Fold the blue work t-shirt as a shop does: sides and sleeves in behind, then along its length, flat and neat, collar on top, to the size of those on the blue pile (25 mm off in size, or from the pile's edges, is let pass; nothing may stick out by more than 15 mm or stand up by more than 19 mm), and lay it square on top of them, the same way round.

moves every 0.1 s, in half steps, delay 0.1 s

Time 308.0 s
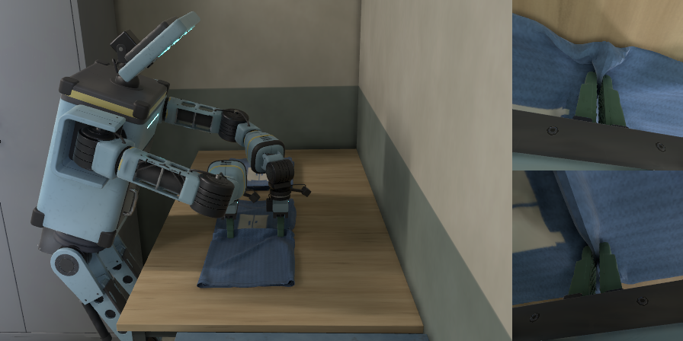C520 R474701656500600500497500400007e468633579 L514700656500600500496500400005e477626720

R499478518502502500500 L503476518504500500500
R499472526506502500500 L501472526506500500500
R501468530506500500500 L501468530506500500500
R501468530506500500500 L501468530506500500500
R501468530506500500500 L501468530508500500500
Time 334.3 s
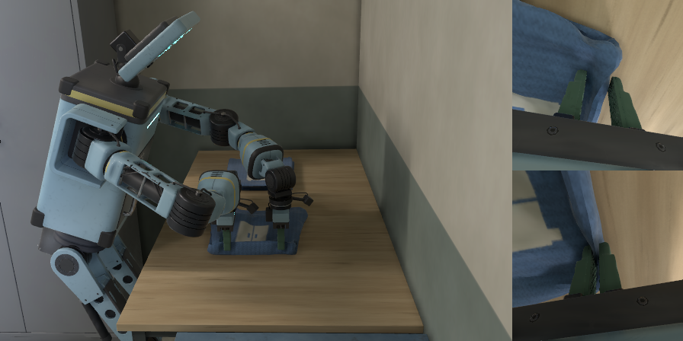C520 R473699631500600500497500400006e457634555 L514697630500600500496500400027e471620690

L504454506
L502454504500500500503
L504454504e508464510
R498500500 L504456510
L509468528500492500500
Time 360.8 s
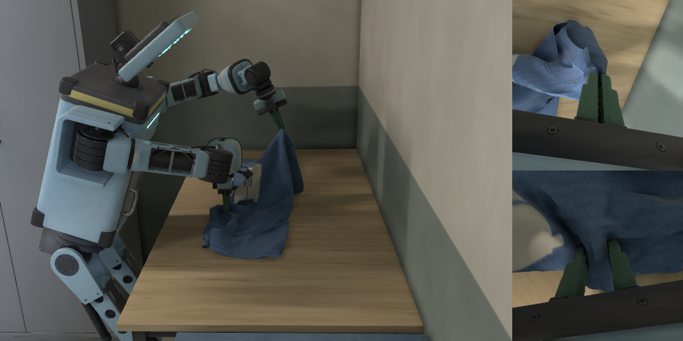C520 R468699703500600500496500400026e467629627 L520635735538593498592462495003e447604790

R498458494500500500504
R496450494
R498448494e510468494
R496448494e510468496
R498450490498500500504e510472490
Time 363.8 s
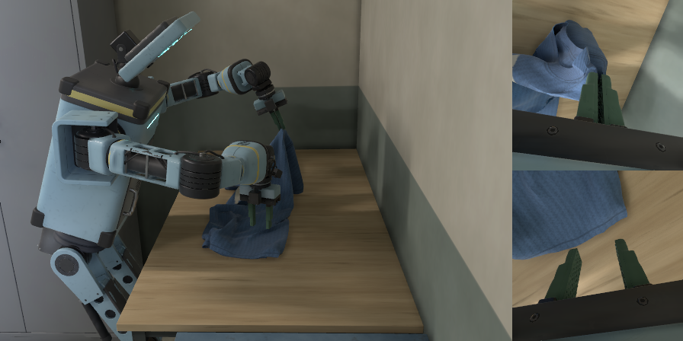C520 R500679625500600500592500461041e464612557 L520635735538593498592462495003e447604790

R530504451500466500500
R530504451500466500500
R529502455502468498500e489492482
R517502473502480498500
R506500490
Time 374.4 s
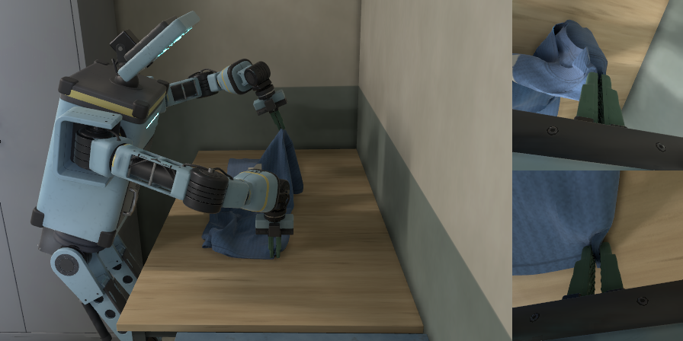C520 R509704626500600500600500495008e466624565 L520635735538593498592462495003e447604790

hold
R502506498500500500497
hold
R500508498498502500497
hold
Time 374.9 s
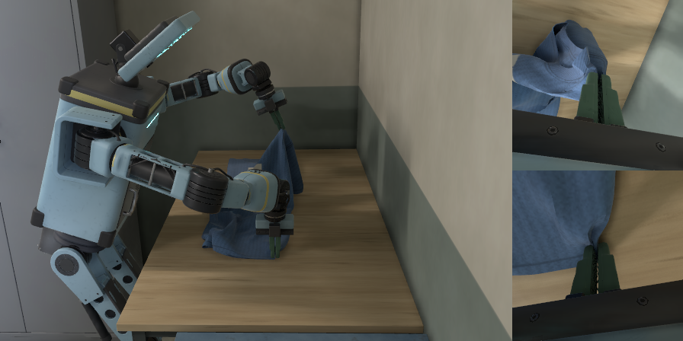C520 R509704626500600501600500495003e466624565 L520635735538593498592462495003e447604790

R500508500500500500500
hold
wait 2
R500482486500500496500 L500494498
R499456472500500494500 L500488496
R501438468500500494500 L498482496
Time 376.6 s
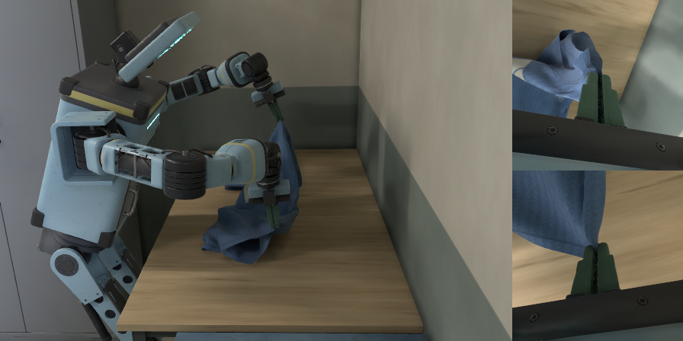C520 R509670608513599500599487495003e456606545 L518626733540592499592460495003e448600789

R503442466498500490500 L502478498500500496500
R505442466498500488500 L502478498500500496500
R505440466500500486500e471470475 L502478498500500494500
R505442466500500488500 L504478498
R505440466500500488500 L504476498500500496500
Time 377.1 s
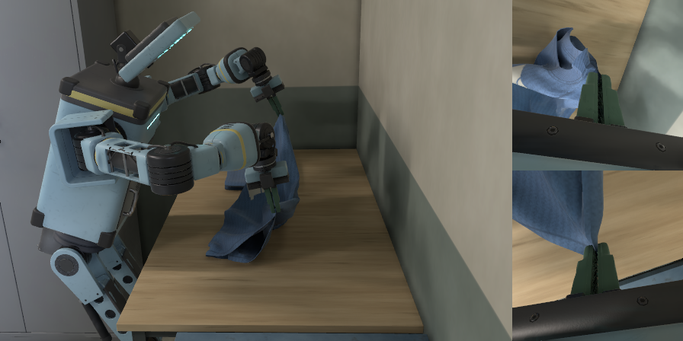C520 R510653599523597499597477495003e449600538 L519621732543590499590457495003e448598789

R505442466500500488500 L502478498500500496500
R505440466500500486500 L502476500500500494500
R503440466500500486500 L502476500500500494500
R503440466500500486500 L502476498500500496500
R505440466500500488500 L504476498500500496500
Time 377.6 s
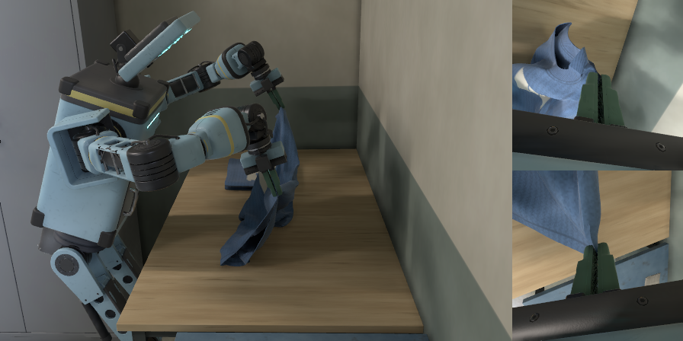C520 R512637589534594499594466495003e441595532 L519615732547588499588453495003e448596789

R505442466500500488500 L504478498500500496500
R505440466500500486500e474480487 L504478500500500496500
R505440466500500486500 L502476500500500494500
R505440466500500486500 L502476500500500494500
R505442468500500488500 L504476498500500496500
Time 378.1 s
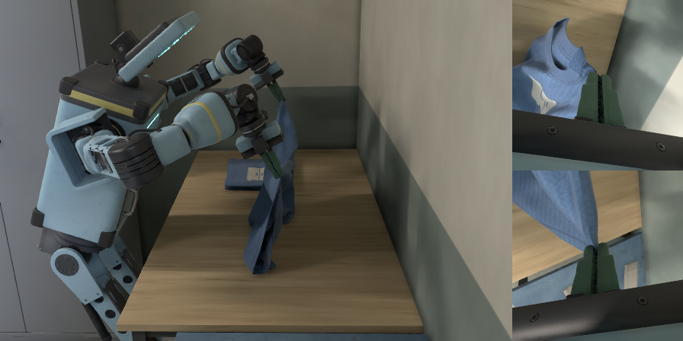C520 R513620580545589498589455495003e434591528 L520608732551586498586449495003e449594788

R505446478500500490500 L504470498500500494500
R506450488500500490500 L506462498500500492500
R506452494498502490500 L506458500500500492500
R508452496498500490500 L506458500500500492500
R508454496500500490500 L506458500500500492500e502482494
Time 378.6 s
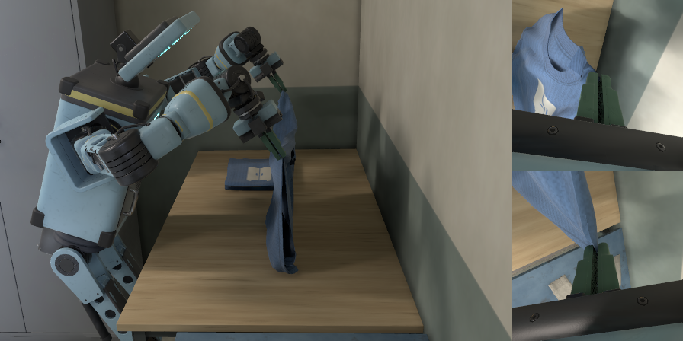C520 R514606574554584498584446495003e431588527 L521599731556583498583444495003e450592786

R508454494500500492500 L506458500500500492500e498478496
R508452494500500492500 L504458498500500492500
R506452496500500490500 L506458500500500492500
R506454494500500490500 L506460500500500492500
R508452494500500490500 L506458500500500492500
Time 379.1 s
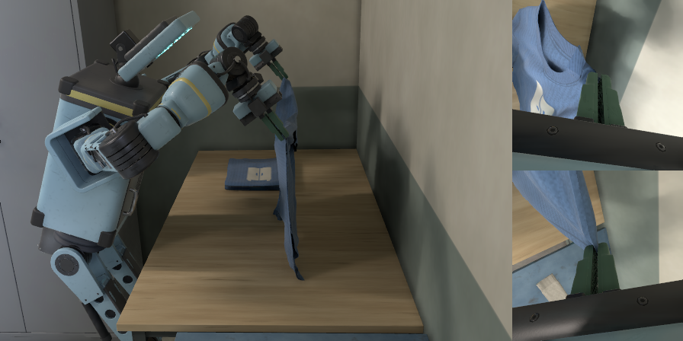C520 R516593573560580498580440495003e432585528 L523588731562579498579438495003e450587785

R508452494500500490500e500482506 L506458500500500492500
R506454494500500490500e498480506 L506458500500500492500
R506452496500500490500 L506456500500498492500
R506452496500500492500 L504458498502498492500
R508450494500500490500 L504456498502500492500
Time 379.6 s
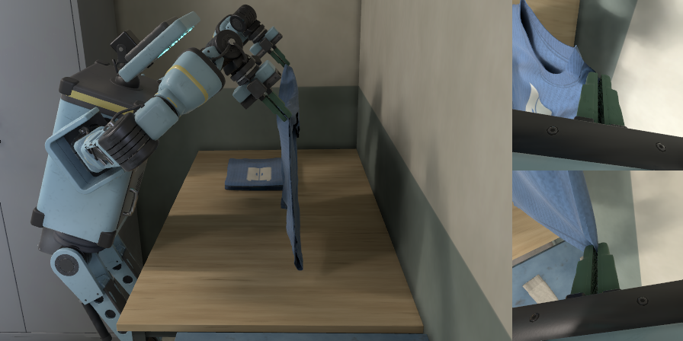C520 R518580571567574497574433496003e432581529 L525577731567574498574433496003e451583782

R508456494500502490500 L506462500500500492500
R504474496 L504476500
R500490500
L500500500
hold
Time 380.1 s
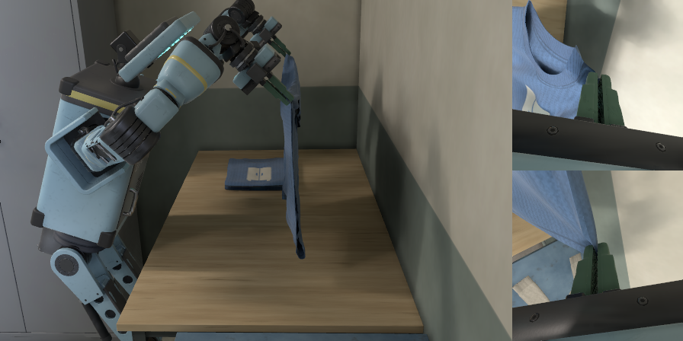C520 R519571571571570497570429495003e432578531 L525569730570571498571430496003e452580780

hold
R500500500
hold
hold
hold
hold
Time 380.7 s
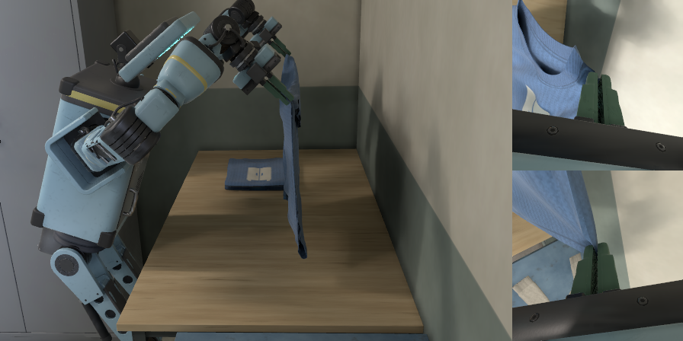C520 R519571571571570497570429495003e432578531 L526569730570571498571430496003e452580780

hold
hold
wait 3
R500488498500498498500 L500500500
R500478494500498496500 L500502500
R500474494500500496500 L500504500
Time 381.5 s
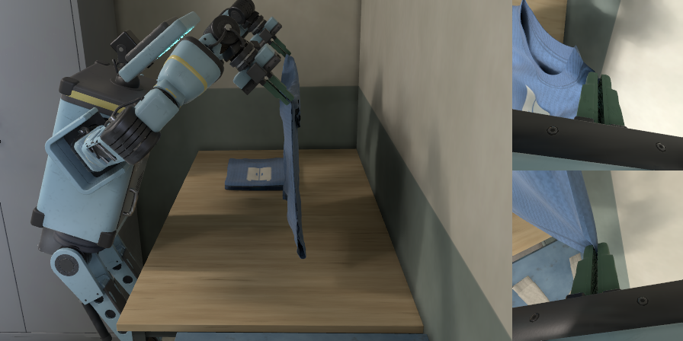C520 R519571570571570497570429496003e432578531 L526569730570571498571430496003e452580780

R500476494500500496500 L500506502
R500476494500500494500 L500504502
R500474494500500494500 L498504500
R500474494500500494500 L498504500
R500474494 L500504500
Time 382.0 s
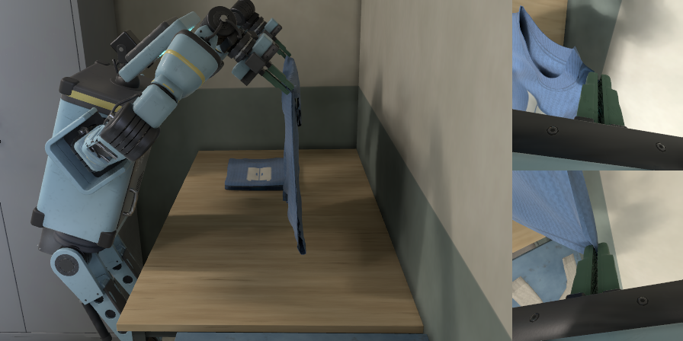C520 R519564569574567498567426496003e432576532 L525570730570571498571430496003e452581781

R500474494498500496500e494488502 L500504502
R502476496498500494500 L500504500500502498500
R500486498
R500496498 L500502502500500500500
hold
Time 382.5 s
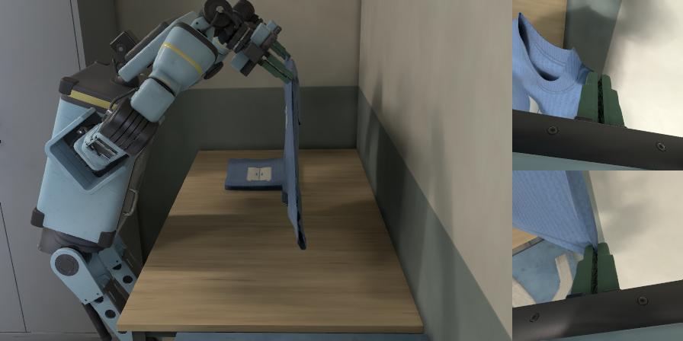C520 R519558568576564497564424497003e432574532 L525572730571570497570429495003e451582782

hold
hold
hold
hold
hold
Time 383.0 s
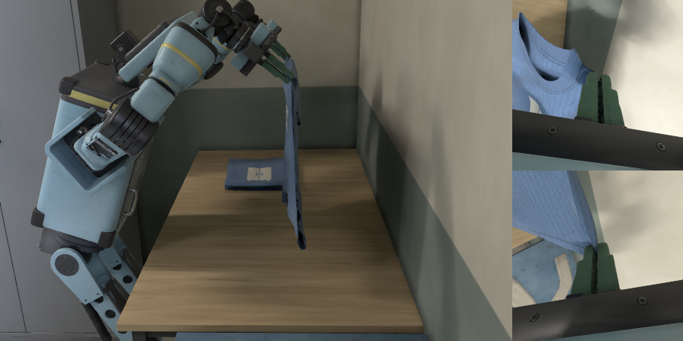C520 R519558568576564497564423497003e432574532 L525572731571571497571429495003e451582782

hold
hold
hold
hold
hold
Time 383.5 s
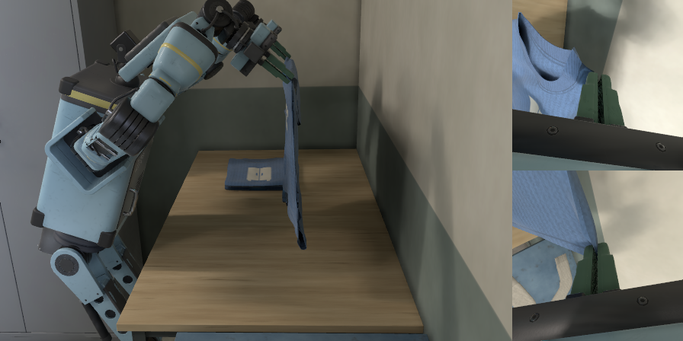C520 R519558568576564497564423497003e432574532 L526572731571571497570429495003e451582782

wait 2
R502494500 L504498500
R506490498 L510498502
R508488498 L514498502
R508488498 L514500502
R506486496 L512498502
R506486496 L512498502
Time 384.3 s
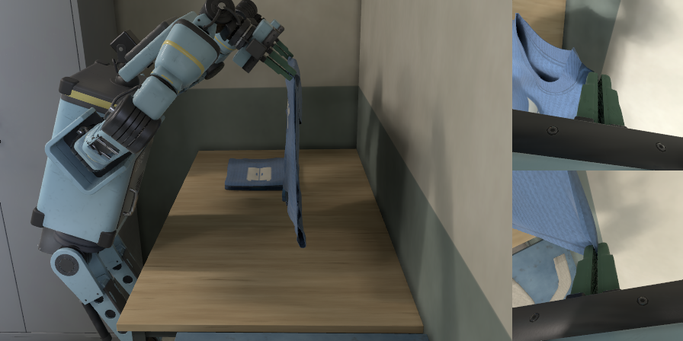C520 R521556567576565497564424497003e433573534 L528571731571571497571429495003e452581780

R506488498 L512498502
R504490498 L510500502500498500500
R494498498502502500500 L498504502
R482508499502502502500 L484510501500500502500e490502510
R476512501500500502500 L476512501e488500512
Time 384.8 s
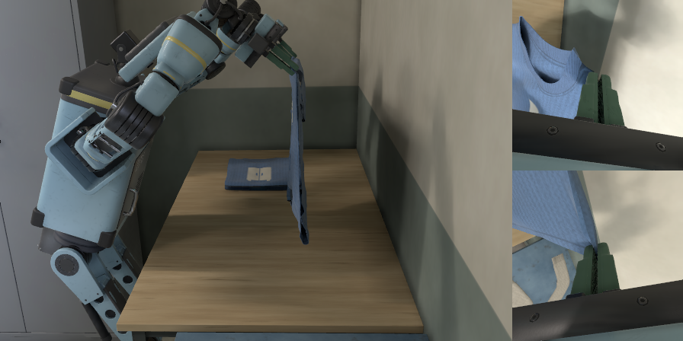C520 R522554567576565497565424496003e434571535 L530572731570571498571429496003e453581780

R476512501500500502500 L476512501500500504500e488502512
R476512501500500504500 L476512501
R478516501 L478516503500500504500
R478514501500500504500 L476514501500500504500
R476512501500500504500 L476514501500500504500
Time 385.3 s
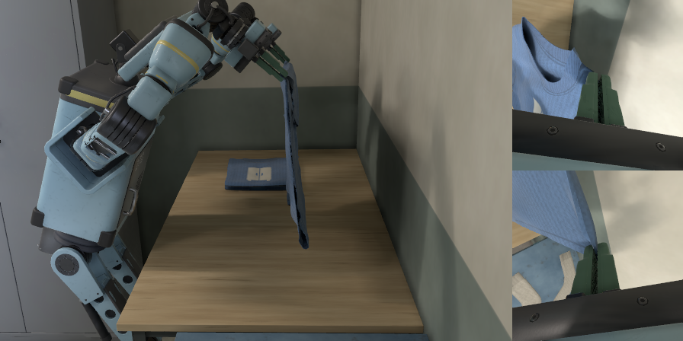C520 R515557567575567497567425496003e431573532 L524575731568573497573432496003e450582783

R474518501500500506500 L474520501500500508500
R472526501500500510500 L472526501500500512500
R472530501500500510500 L472530501500500512500
R472528499500500510500 L472530501500500512500
R472528501500500510500 L472530501500500512500
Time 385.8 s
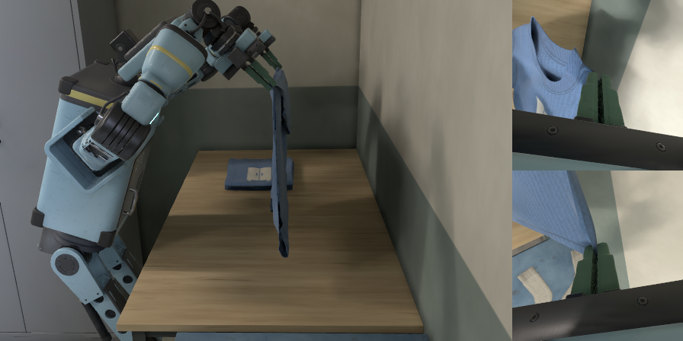C520 R508563567570571497571430495003e428576529 L517581731563578497578437495003e448584786

R472528501500500510500 L472530501500500512500
R470528501500500510500 L472530501500500514500
R470528501500500510500 L472530503500500514500
R472528501500500510500 L472530501500500512500
R472530501500500510500 L470530501500500512500
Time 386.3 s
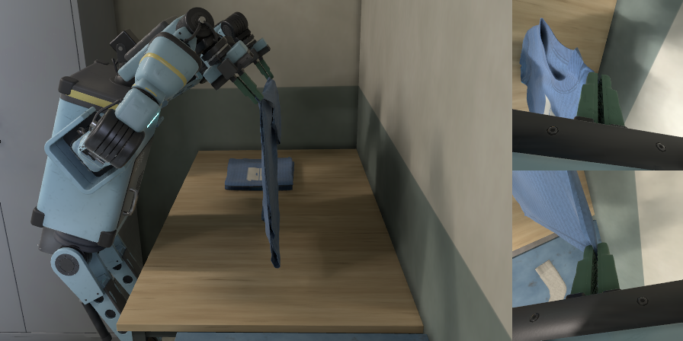C520 R501571567563577498577437495003e425579526 L509590732553585498585447495003e447587788

R470530501500500510500 L470528501500500514500
R470528501500500510500e484504493 L472528501500500514500
R472526501500500510500 L472530501500500512500e490504508
R472528501500500512500 L470530501500500512500e488500508
R470528501500500512500 L470528501500500512500
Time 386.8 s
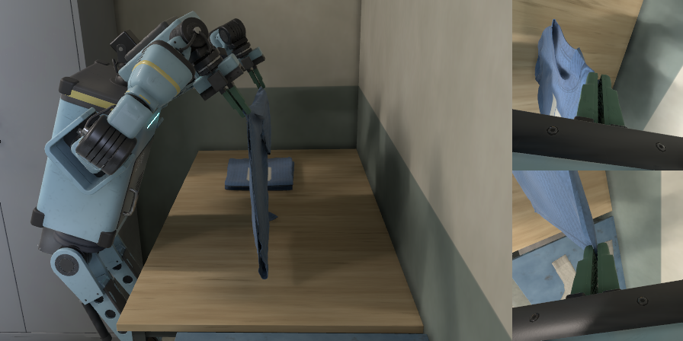C520 R493578568556583498583444495003e421581524 L502598732543590498590457495003e444589790

R470530499500500510500 L472530501500500514500
R472528501500500510500 L472530501500500514500
R474526501500500510500 L472528501502500512500
R482516501 L484518503
L494504502500500502500
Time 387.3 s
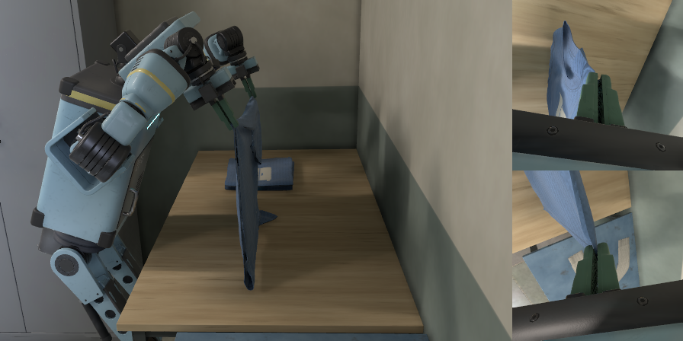C520 R485586568548588498588452495003e418584522 L494606732532595499594468495003e442591792

hold
hold
hold
hold
hold
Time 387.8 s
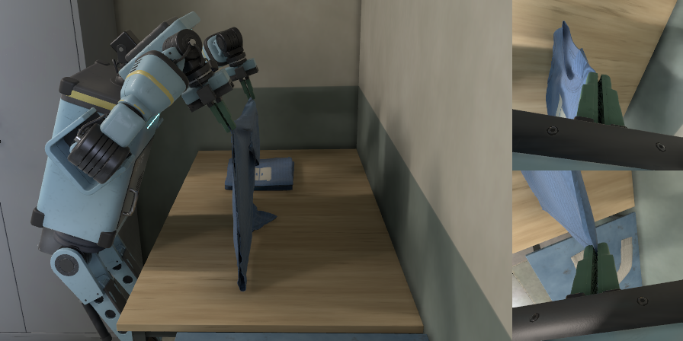C520 R484587568547588498588452495003e417585522 L493606732531595499595468495003e442591792

hold
R502500498
hold
hold
L500500500
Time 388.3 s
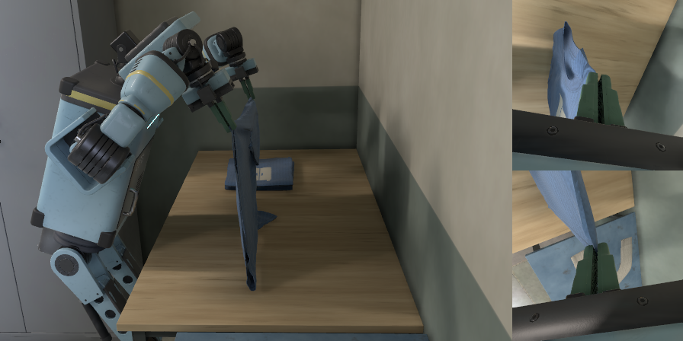C520 R485587568548588498588452495003e417585522 L493606732532595499595468495003e442591792

hold
hold
hold
hold
hold
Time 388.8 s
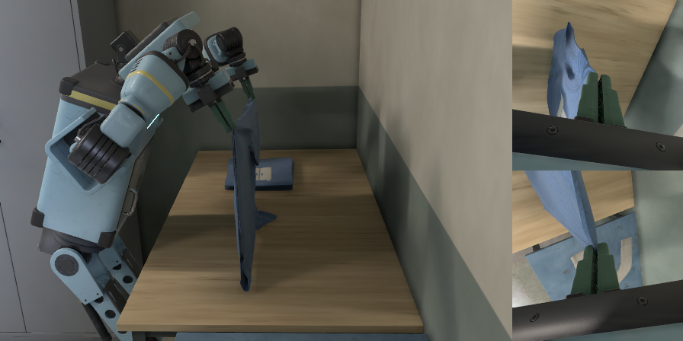C520 R485587568548588498588452495003e417585522 L493606732532595499595468495003e442591792

hold
hold
hold
hold
hold
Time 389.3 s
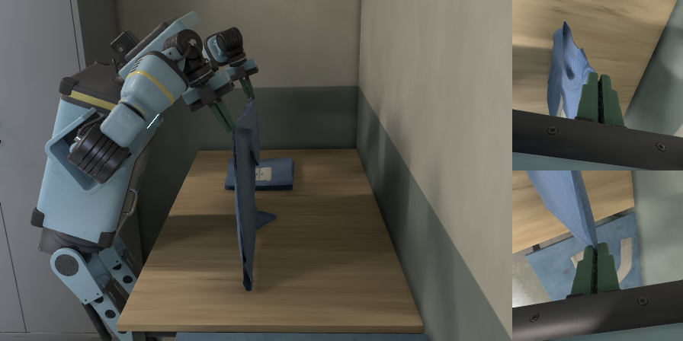C520 R485587568548588498588452495003e417585522 L493606732532595499595468495003e442591792

hold
hold
hold
hold
hold
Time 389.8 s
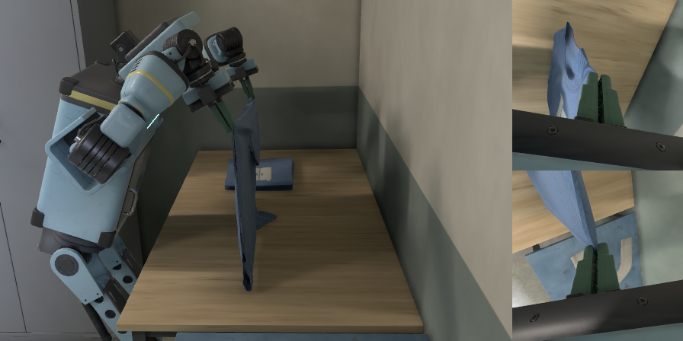C520 R485587568548588498588452495003e417585522 L493606732532595499595468495003e442591792

hold
hold
R488504500500500506500 L490506500500500506500
R478512501500500512500 L480512501500500510500
R476514501500500514500 L478516501500500512500
R476514501500500514500 L476516501500500512500
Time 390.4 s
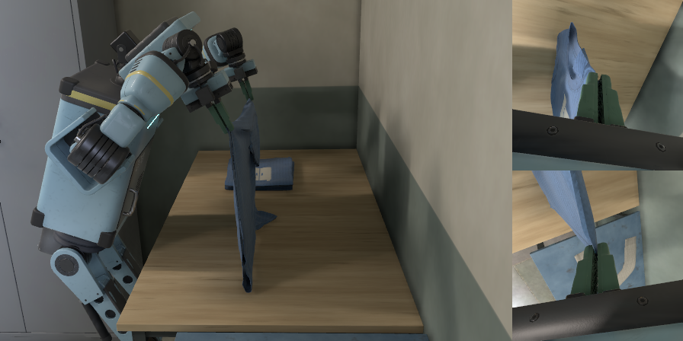C520 R482588568544590499590456495003e417585522 L491608732528596499596472495003e442592793

R476514501500500514500 L476516503500500512500
R476516501500500514500 L476516503500500512500e492492502
R476514501500500514500 L478514501500500512500e490490504
R476514501500500514500 L478514501500500512500e494494502
R476514501500500514500 L476516501500500512500e496502502
